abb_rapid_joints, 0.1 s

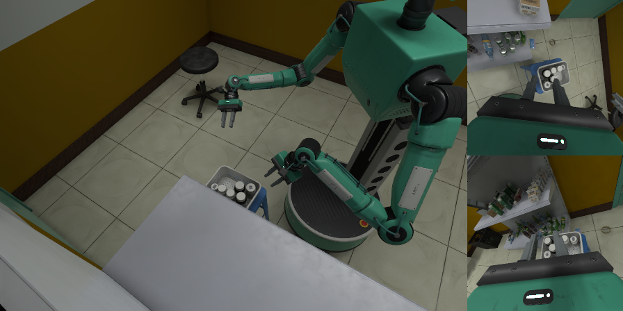R joints 12 22 -5 89 -98 70 -48, 608 -205 871, 35 83 -43, 80 -50 -33, 33. L joints 15 31 -34 127 20 -90 -109, 509 163 923, 51 -13 -85, 32 -89 32, 33. Torso joints 722. Camera 735 688 1841, -10 -59 -80, -98 22 -4
T_ROB_R: MoveAbsJ [11.8,22.1,-5.2,89.0,-98.5,70.1,-47.8], vmax, fine, tool0;
T_ROB_R: g_MoveTo 32.9;
T_ROB_L: MoveAbsJ [15.1,30.5,-34.3,126.8,19.6,-90.3,-109.3], vmax, fine, tool0;
T_ROB_L: g_MoveTo 33.1;
Set_torso [722.4];

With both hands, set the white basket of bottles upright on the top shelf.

T_ROB_R: MoveAbsJ [12.3,21.2,-5.8,83.1,-99.9,68.3,-50.3], vmax, fine, tool0;
T_ROB_L: MoveAbsJ [13.7,25.6,-37.6,121.1,14.6,-89.4,-105.5], vmax, fine, tool0;
